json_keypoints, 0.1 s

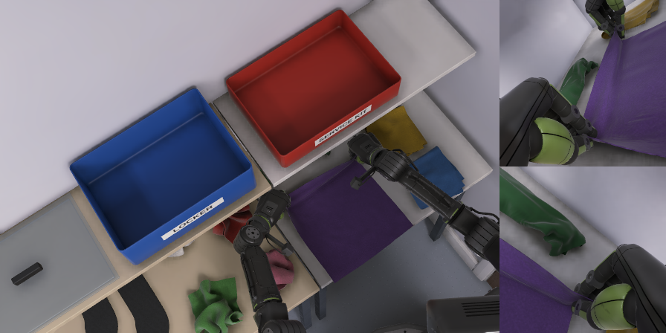R 631 -214 28, 14 0 -99, 99 -2 14, 0, tips 14 43 124, 22 52 126, 4 47 124, -13 47 122, -28 49 110. L 631 34 25, 17 -33 -93, -45 81 -37, 0, tips 12 -42 124, 22 -48 125, 2 -49 126, -12 -47 122, -28 -49 109. Base. Camera 52 321 1932, 36 -13 -92, -55 -83 -10
{"right": {"points": [614.2, -213.8, 146.5, 621.4, -214.1, 26.3, 641.2, -214.5, 29.2], "thumb": [13.6, 43.0, 124.4], "index": [21.5, 51.8, 126.1], "middle": [4.2, 46.6, 123.8], "ring": [-12.5, 46.6, 122.1], "little": [-27.8, 49.2, 109.7]}, "left": {"points": [610.3, 73.7, 136.3, 626.5, 42.1, 21.2, 635.5, 25.9, 28.7], "thumb": [12.4, -42.1, 124.3], "index": [21.5, -47.9, 124.9], "middle": [2.3, -49.3, 126.3], "ring": [-12.3, -47.1, 121.9], "little": [-27.5, -49.0, 109.1]}, "base": [0.0, 0.0, 0.000]}

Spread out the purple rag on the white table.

{"right": {"points": [631.8, -214.1, 146.2, 635.6, -214.1, 25.8, 655.5, -214.6, 28.1], "thumb": [18.4, 71.2, 110.2], "index": [19.1, 32.7, 118.1], "middle": [4.7, 41.7, 121.1], "ring": [-12.5, 46.5, 122.1], "little": [-27.8, 49.8, 109.6]}, "left": {"points": [624.4, 71.7, 135.1, 641.6, 41.1, 19.9, 651.1, 25.2, 27.3], "thumb": [18.1, -70.9, 110.5], "index": [19.5, -32.9, 117.8], "middle": [5.3, -38.6, 121.1], "ring": [-12.3, -47.0, 121.9], "little": [-27.0, -49.0, 109.0]}}
